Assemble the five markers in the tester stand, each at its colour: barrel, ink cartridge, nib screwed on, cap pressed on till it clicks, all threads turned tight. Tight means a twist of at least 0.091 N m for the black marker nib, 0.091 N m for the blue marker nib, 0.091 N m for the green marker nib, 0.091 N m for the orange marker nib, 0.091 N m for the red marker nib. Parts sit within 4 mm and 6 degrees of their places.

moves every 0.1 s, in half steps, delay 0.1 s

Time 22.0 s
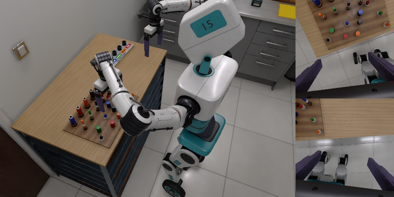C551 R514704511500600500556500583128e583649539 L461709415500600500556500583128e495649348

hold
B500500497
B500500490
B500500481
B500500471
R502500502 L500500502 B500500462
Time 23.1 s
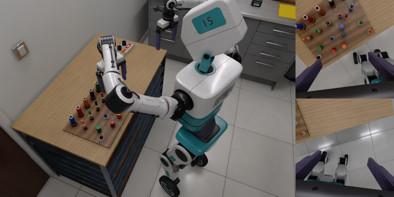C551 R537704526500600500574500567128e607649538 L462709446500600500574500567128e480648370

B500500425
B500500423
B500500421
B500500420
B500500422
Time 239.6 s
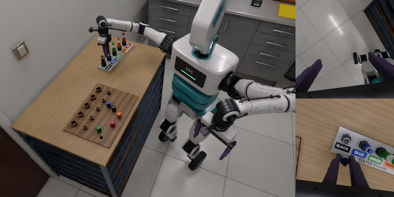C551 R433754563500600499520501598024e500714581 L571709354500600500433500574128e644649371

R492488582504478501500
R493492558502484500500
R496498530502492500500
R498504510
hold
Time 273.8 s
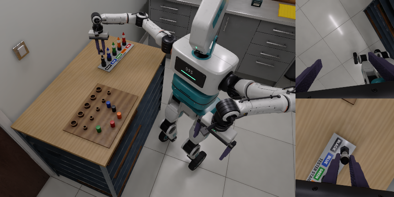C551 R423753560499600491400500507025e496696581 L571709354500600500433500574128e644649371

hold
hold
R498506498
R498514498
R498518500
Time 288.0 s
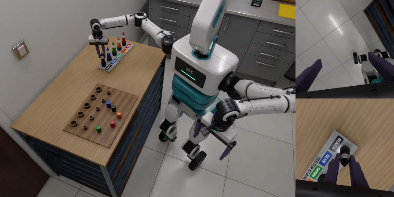C551 R422760559501600500402501520024e493696580 L571709354500600500433500574128e644650371

R500502500502610500500
R500502500500602500510
R500502500500564500509e500504502
R500502500500522500500
hold
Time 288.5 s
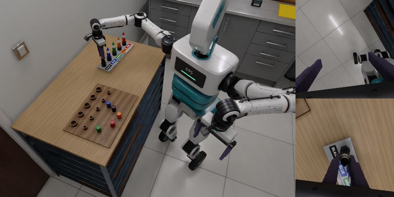C551 R422760559501600500447501585032e494696580 L571709354500600500433500574128e644649371

R500500500500492500500
R500498500500454500500
R500498500500412500500
R500500500500392500500
R500500500500390500500
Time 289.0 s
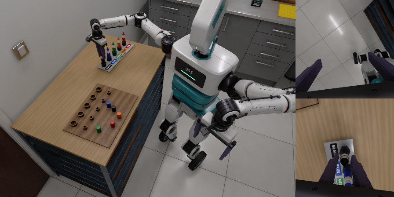C551 R422760559501600501415501553033e494695580 L571709354500600500433500574128e644649371

R500500500500390500500e502506500 Le500500498
R500500500500390500500
R500500500498390500500
R500500500500390500500
R500500500500390500500
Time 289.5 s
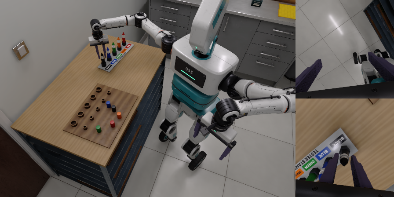C551 R422760559500600501411501454033e494696580 L571709354500600500433500574128e644649371

R500500500500390500500
R500500500500392500500e502506502
R500500500500392500500 Le499494504
R500500500498390500500
R500500500498390500500e502500502
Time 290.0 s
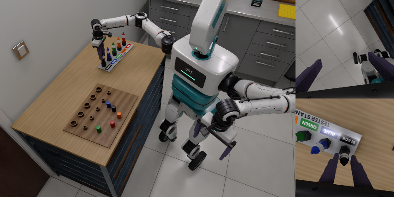C551 R422760559499600501495501400033e495695581 L571709354500600500433500574128e644649371

R500500502500390500500
R500500500500390500500
R500500500500390500500
R500500500500390500500e500504500 Le500500498
R500500500500390500500
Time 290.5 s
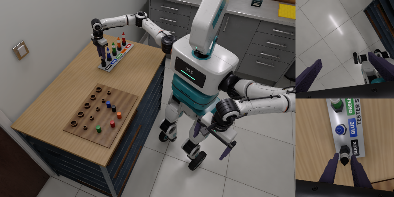C551 R422760559499600499584501446033e495696581 L571709354500600500433500574128e644649371

R500500500500390500500
R500500500500390500500
R500500500500390500500
R500500500500390500500e496504499
R500500500500390500500
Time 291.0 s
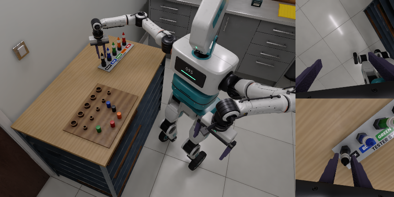C551 R422760559500600499589501545033e495696580 L571709354500600500433500574128e644649371

R500500500500390500500
R500500500500390498500
R500500500500390500500
R500500500500398500486e496504499
R500500500500438500500
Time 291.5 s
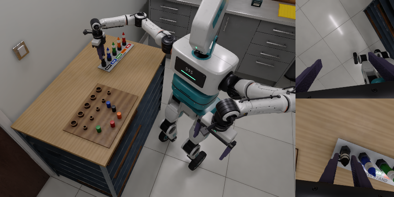C551 R422760559501600499506501600033e494696580 L571709354500600500433500574128e644649371

R498500500500478500500
hold
hold
hold
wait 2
R500500500500546500500
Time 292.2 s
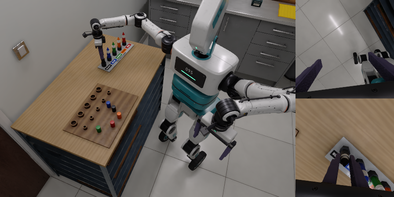C551 R422760559501600499488501599025e494696580 L571709354500600500433500574128e644649371

R500500500500594500500
R500500500500608500500
R500502500500610500500
R500502498500610500500e504506503 Le500500498
R500500498500610500500
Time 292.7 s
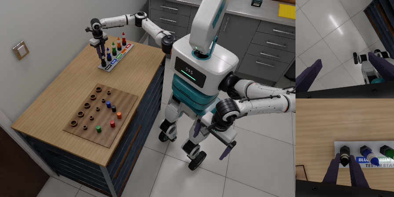C551 R422760559500600499575501566025e495696580 L571709354500600500433500574128e644649371

R500500498500610500500
R500502498500610500500
R500502498500610500500
R500502498500610500500e502502502
R500502498498610500500
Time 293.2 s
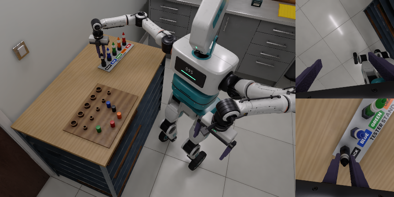C551 R422760559499600500595501469025e495696581 L571709354500600500433500574128e644649371

R498502498498610502500
R498502500500610500500
R498502500500610500500e498504500
R498502500500610500500
R500502500500610502500
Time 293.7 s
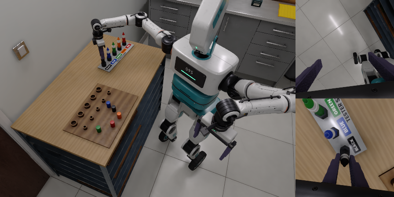C551 R422760559500600501521501402025e495696580 L571709354500600500433500574128e644649371

R500502500500610502500
R498502500500610500500
R498502500500610500500e495506497 Le500500498
R498502500500610500500
R498502500500610502500
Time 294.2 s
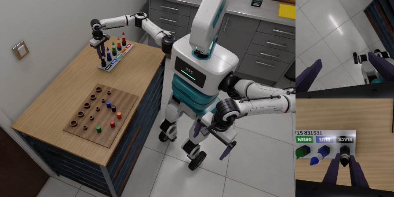C551 R422761559501600501426501433025e494696580 L571709354500600500433500574128e644649371

R500502500500610502500
R498502500500610500500
R498502500500610500500
R498502500500610500500e498504500
R500502500500610502500 Le499494504
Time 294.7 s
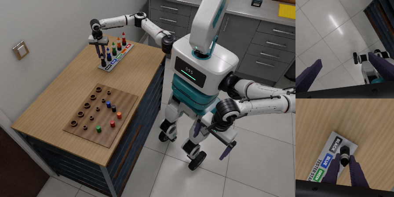C551 R422761559502600501405501531025e494696580 L571709354500600500433500574128e644650371

R500500500500610500500
R500502500500604500510e500502502
R500500500500564500508
R500500500500522500500
hold
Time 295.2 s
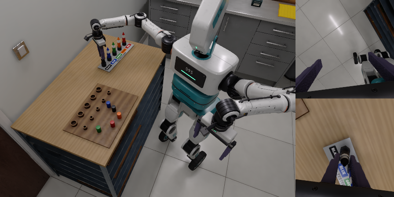C551 R422761559501600500448501585035e494696580 L571709354500600500433500574128e644649371

R500500500500492500500
R500500500500454500500
R500500500500414500500
R500500500500396500500
R500500500500394500500
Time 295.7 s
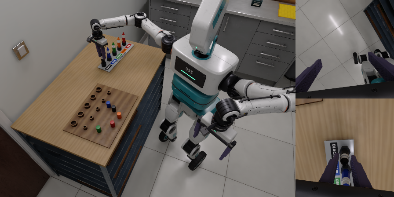C551 R422761559501600500411501546033e494695580 L571709354500600500433500574128e644649371

R500500500500394500500e500504502
R500500500500392500500
R500500500500392500500
R500500500500394500500
R500500500500394500500
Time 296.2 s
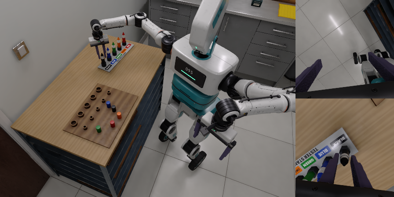C551 R422761559500600501414501449033e494695580 L571709354500600500433500574128e644649371

R500500500500394500500e504506503 Le500500498
R500500500498392500500
R500500500498400500487
R502500502500438500500
R500500500
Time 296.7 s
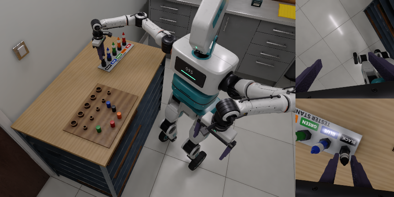C551 R422761559499600501484501401033e495696580 L571709354500600500433500574128e644649371

hold
hold
hold
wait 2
R500500500500548500500
R500500500500596500500
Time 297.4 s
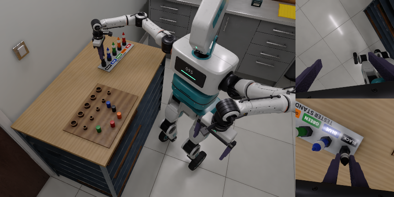C551 R422761559499600501471500404024e495696580 L571709354500600500433500574128e644649371

R500500500500612500500
R500500498500612500500e494504499
R500500498500614500500
R500500498500614500500
R500500498500614500500
